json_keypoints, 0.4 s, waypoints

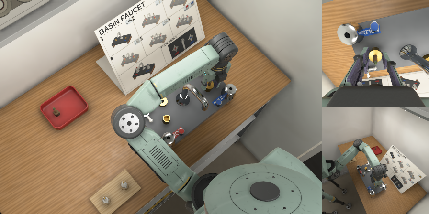R 533 -291 114, 0 0 -100, 19 98 0, 34. Base. Camera 222 269 1328, 27 -28 -92, -64 -77 5
{"arm": {"points": [533.2, -291.0, 234.4, 527.9, -317.4, 114.4, 538.1, -264.3, 114.4]}, "base": [0.0, 0.0, 0.000]}

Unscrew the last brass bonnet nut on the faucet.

{"arm": {"points": [533.2, -290.7, 234.4, 547.2, -307.8, 114.4, 518.7, -273.9, 114.4]}, "base": [0.1, 0.0, 0.000]}
